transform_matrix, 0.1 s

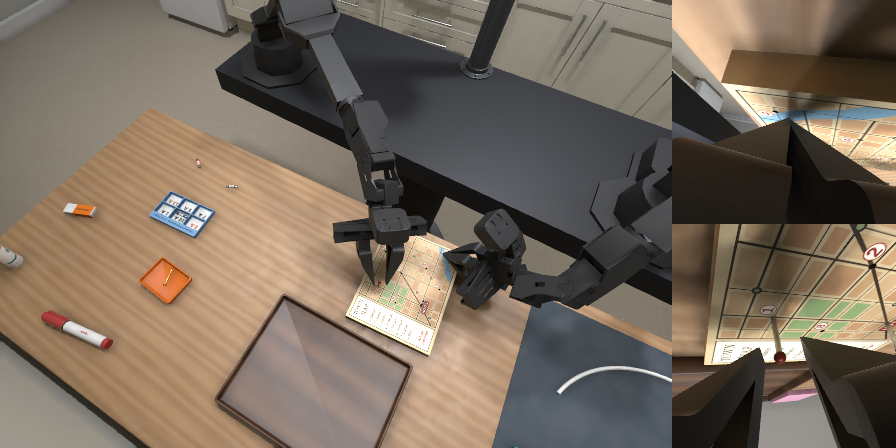R 483 81 44, 55 43 -72, -63 78 -2, 20. L 371 161 30, -18 -75 -63, 98 -22 -1, 0. Camera 704 138 610, -42 -27 -87, -54 84 -1
right matrix: -0.551 -0.627 0.551 0.483 -0.457 0.779 0.429 0.081 -0.699 -0.016 -0.715 0.044; gripper: 0.020
left matrix: 0.135 0.975 -0.175 0.371 0.618 -0.221 -0.755 0.161 -0.775 -0.006 -0.632 0.030; gripper: 0.000

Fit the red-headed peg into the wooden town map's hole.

right matrix: -0.549 -0.625 0.555 0.484 -0.454 0.780 0.430 0.082 -0.702 -0.015 -0.712 0.044
left matrix: 0.136 0.975 -0.175 0.371 0.618 -0.222 -0.754 0.161 -0.774 -0.006 -0.633 0.030
